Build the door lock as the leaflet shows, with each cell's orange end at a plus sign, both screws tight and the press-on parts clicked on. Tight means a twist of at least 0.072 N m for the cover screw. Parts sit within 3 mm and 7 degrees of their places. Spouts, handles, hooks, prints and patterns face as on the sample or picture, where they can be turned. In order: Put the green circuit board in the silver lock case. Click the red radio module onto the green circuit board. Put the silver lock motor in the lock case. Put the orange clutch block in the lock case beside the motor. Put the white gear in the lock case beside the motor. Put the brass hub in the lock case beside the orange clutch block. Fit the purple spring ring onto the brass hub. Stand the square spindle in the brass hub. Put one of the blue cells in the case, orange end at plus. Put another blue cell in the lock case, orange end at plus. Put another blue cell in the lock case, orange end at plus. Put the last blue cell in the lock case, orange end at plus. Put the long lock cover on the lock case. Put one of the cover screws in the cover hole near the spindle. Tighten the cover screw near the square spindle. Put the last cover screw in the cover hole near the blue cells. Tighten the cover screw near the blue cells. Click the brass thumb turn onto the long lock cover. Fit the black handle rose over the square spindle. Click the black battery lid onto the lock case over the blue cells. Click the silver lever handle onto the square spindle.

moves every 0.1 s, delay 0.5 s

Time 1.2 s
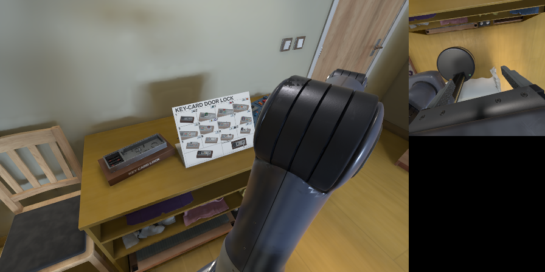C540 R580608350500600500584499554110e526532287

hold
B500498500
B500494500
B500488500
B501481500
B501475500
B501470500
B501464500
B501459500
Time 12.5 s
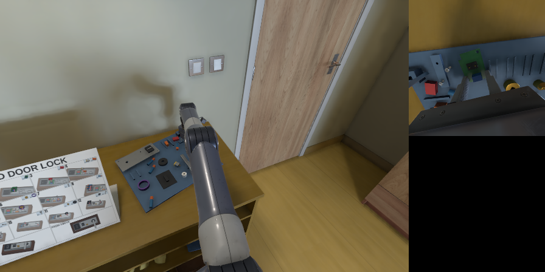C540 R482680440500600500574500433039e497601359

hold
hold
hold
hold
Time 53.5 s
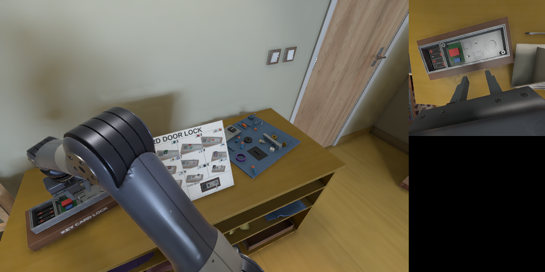C540 R398644347488598516574498567040e469546299

R507497498
R501499500
hold
hold
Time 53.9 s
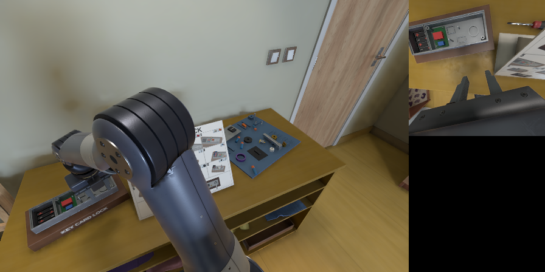C540 R417638343489598514571498570040e484538293

hold
R500500500
R500500501
hold
hold
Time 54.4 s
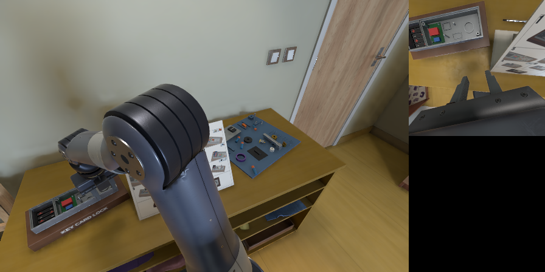C540 R419637342490599513571498570040e485537292

hold
B499497500
B498487500
B495472500
B493459500
B491450500
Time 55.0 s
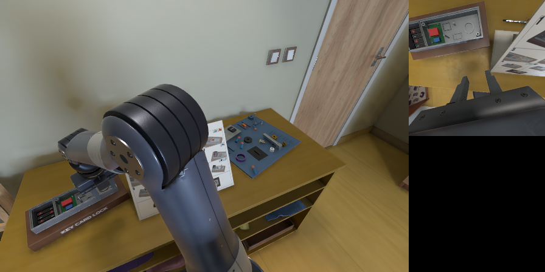C540 R419637343490599513571498570040e485537292

B491445500
B490442500
B490443500
B491449500
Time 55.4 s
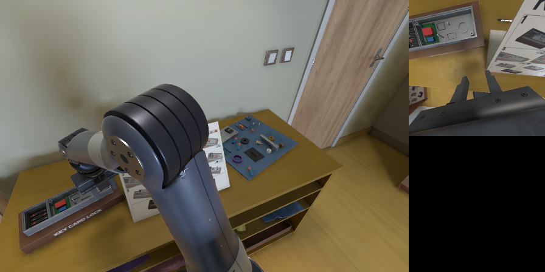C540 R419637343490599513571498570040e484537292

R500500499 B493459501
B495470501
B497484500
hold
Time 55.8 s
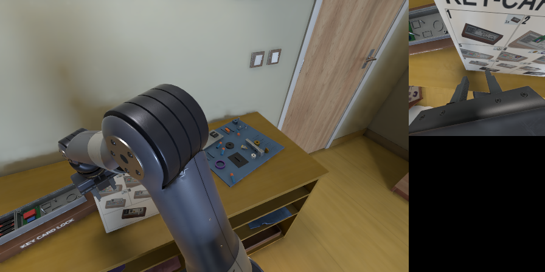C540 R419637343490599513571498570040e485537292

hold
hold
hold
hold
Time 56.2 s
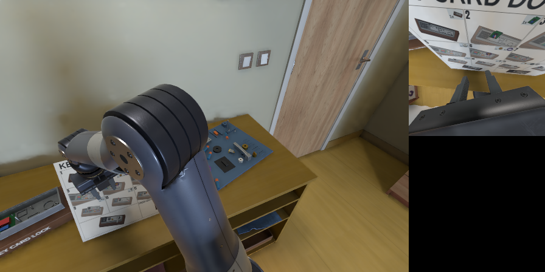C540 R418637342489599513571498570040e484537292

R509499504500500500496
R519499508500499500500
R532499513
R542500517499498499500
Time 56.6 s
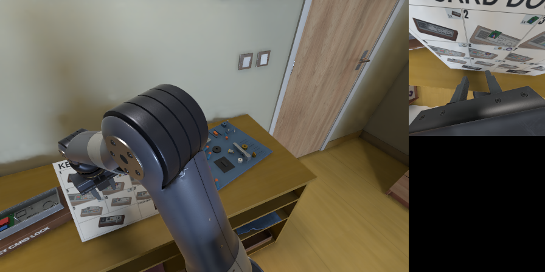C540 R419637342490599513571498570040e485537292

R548500521499498499500
R550500522499498499500
R552499522499497498500
R552499522499497498500
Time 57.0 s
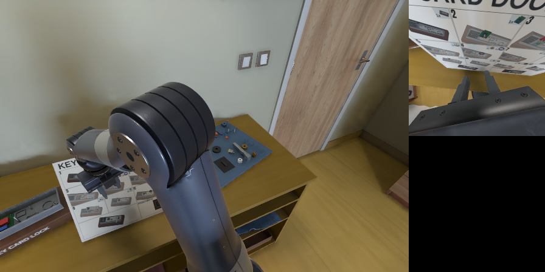C540 R427637346490599513571498571036e489536292

R552499522499497498500
R551500522499497498500
R550501524499496498500
R549502525499496498500
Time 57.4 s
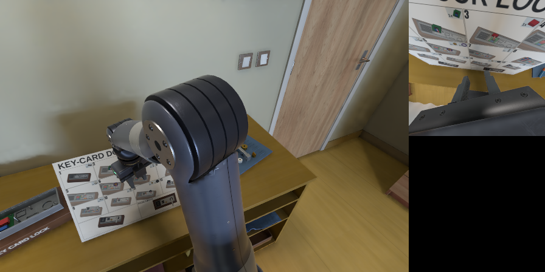C540 R448637355491599511568498573036e498534292

R548504528499497498500
R546507531499497498500
R543511534499496498500
R539514537499496498500
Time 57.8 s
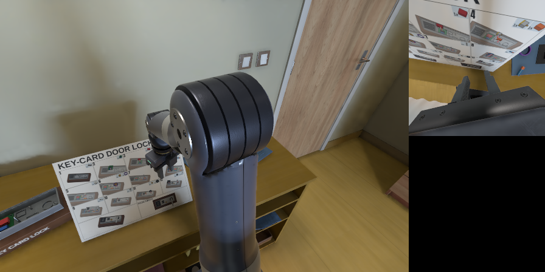C540 R470637365492599509564498577036e504534294

R536516540499497498500
R534517541499497498500
R532518540499496498500
R531519542499496498500
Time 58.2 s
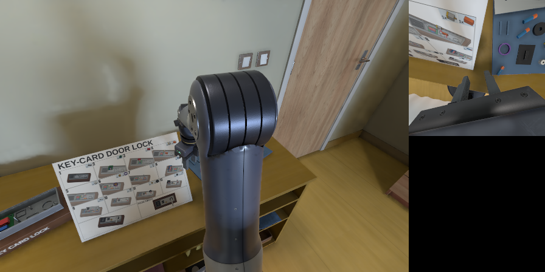C540 R491641377494600506560498580036e507536304

R531519542499497498500
R531520542500497498500
R530519541500497499500
R531519541499497499500
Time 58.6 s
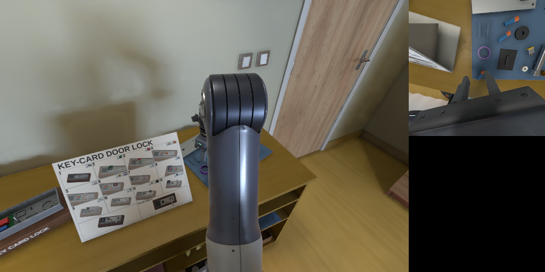C540 R506648395496600504555499584036e511544321

R531521541499497499500
R529523539500498499500
R524524532500498499500
R518525524
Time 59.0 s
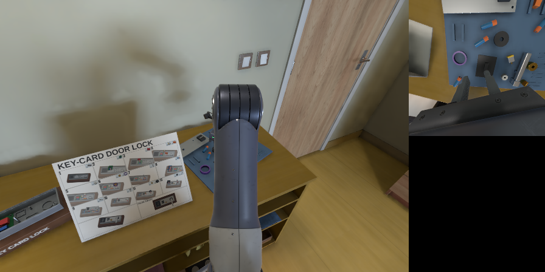C540 R520657413498600502551500586036e517558337

R510523513
R503517504
R500508500
hold
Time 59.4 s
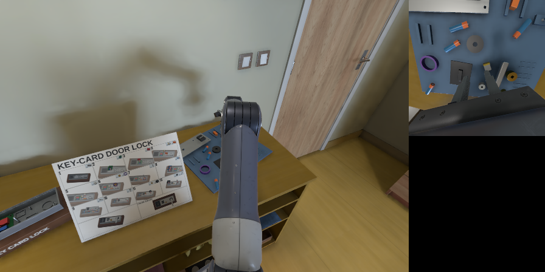C540 R533667429499600500547501588036e523577351

hold
hold
hold
hold
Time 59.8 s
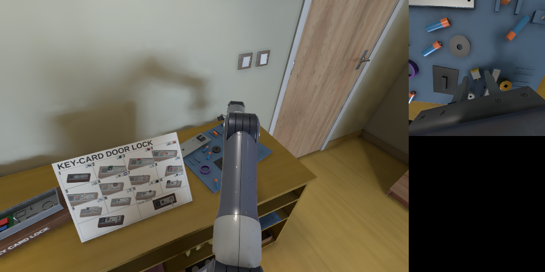C540 R536675433499600500547500588036e525585355

hold
R499498497
hold
hold
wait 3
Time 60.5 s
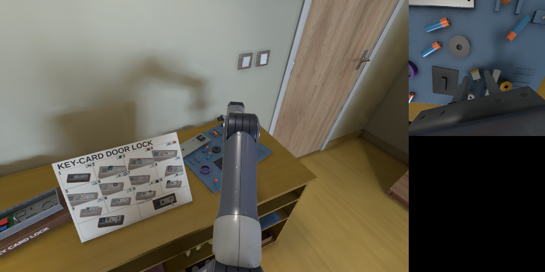C540 R536675433499600500547500588036e524585355

hold
R500503499500499500500
R500506499
R500507498500499499500
R500506498
R500506499500499500500
R500507499
R500506499
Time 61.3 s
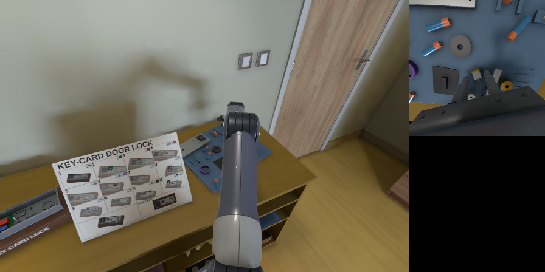C540 R535676432499600500547500589036e524585355

R500505499
R500503499
hold
hold
